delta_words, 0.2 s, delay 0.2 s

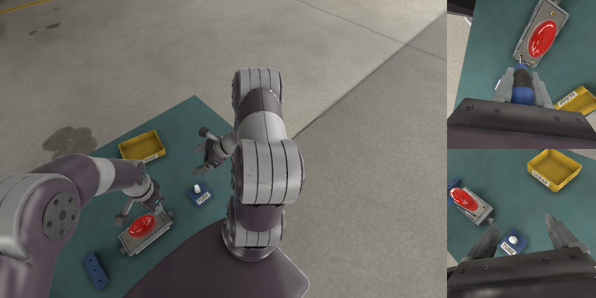R -102 685 428, -73 68 4, 5 -1 100, 85. L -223 674 251, -1 100 1, -85 -1 52, 30. Base. Camera 864, 0 82 58, 100 0 0

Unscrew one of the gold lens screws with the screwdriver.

R right 0 L right 1 down 3 near 1 ccw 54 close 9 B500500500
